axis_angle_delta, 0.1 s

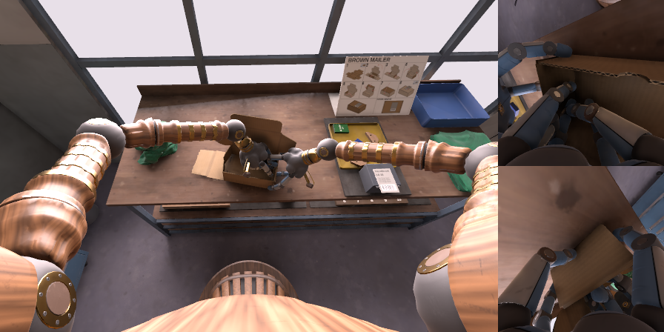R 600 -139 37, 15 60 -79, 18 77 62, 45, tips 0 -26 182, 86 5 182, 0 38 130, -84 4 181. L 607 -96 39, -10 -47 -88, -55 76 -34, 0, tips 0 -25 161, 27 0 188, -2 -30 188, -28 -4 189. Base. Head -2 59. Camera 102 -1 910, 52 -2 -85, -3 -100 0

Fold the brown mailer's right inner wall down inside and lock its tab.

right position: -0.1 0.2 -1.1; rotation: 0.98 0.17 0.11 0.6; gripper: 3.0; thumb: 0.0 0.1 0.0; index: -1.6 -0.4 0.1; middle: 0.0 -0.5 0.1; ring: 1.6 -0.4 0.1
left position: -0.5 -1.4 -0.5; rotation: -0.79 0.46 -0.39 1.4; thumb: 0.0 -0.1 -0.1; index: 1.5 -1.5 0.3; middle: 0.5 0.2 -0.1; ring: -1.0 0.2 0.2
base: 0.0 0.0 0.0
